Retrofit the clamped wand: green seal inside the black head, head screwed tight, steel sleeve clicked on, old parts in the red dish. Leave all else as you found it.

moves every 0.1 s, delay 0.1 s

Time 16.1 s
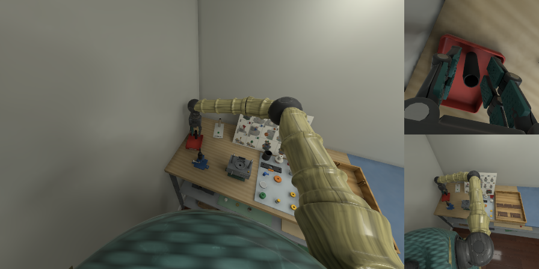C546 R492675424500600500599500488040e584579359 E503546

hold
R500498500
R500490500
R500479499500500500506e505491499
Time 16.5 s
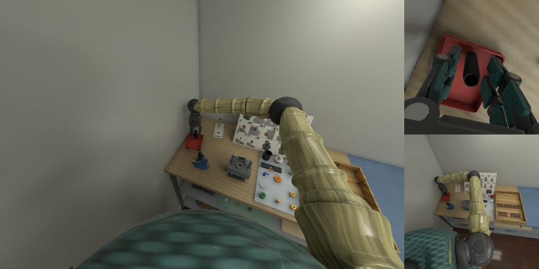C546 R492673424500600500599500488040e584578359 E503546

R500468498500502500500e507485499
R501462494500504500500e509479498
R502462482500505500500e515475496
R504464470500507500500e521475494
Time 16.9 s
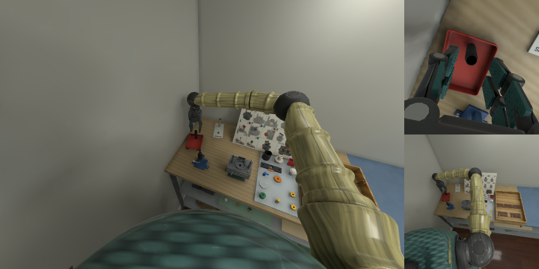C546 R492658420500600501599500483046e589570358 E503546

R506470460499510500500e525479492
R507472457499511500500e525478491
R507477454499512500500e525481490
R506479453499512500500e523483490
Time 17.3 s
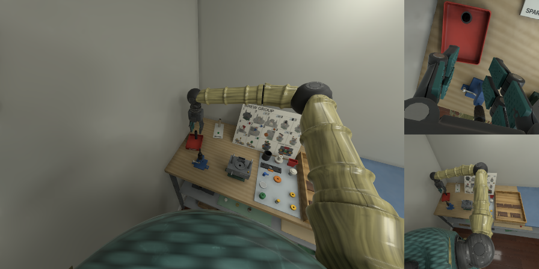C546 R495646402500600501595500468046e600561354 E503546

R506481451499512500500e521484490
R507484451499512500500e519484490
R507488450499512500500e519488490
R506492451499511500500e517491491
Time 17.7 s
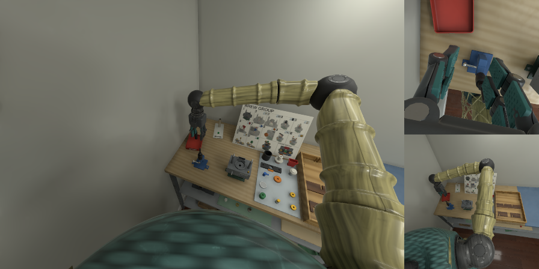C546 R498639381500600501587501451046e610554349 E503546

R506500458498509500500e514495493
R504509467498507500500e507501497
R502523481499506500500e502512501
R501535493499505500500e498520504
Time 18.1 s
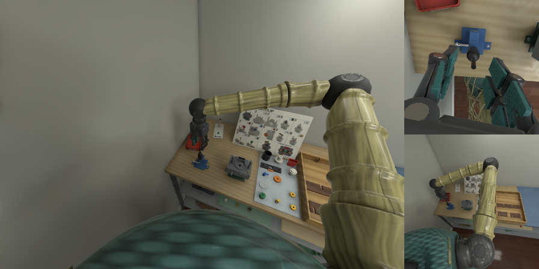C546 R500643367500600501581501441046e613554348 E503546

R500542498e497524505
R500541500500501500500e495523505
R500535499e496520504
R499526500e496514503
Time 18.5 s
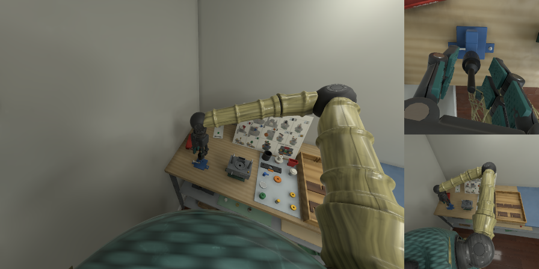C546 R500660366500600500579500439046e612564349 E503546

R500518500e497509502
R500511500e499506501
R500505499e501503500
hold
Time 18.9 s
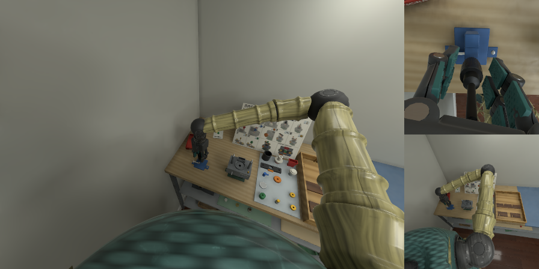C546 R500666366500600500580500439046e611567350 E503546

R499499500
hold
hold
hold
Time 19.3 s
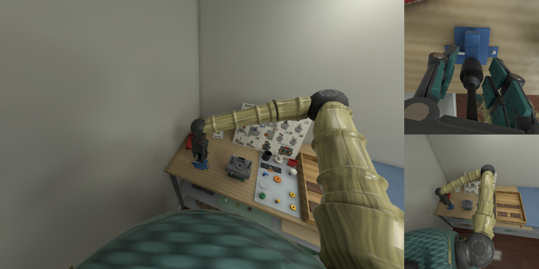C546 R500666366500600500580500439046e611567350 E503546

R500500500500500500460
R500500500500500500460
R500500500500500500460
R500500500500500500467
hold
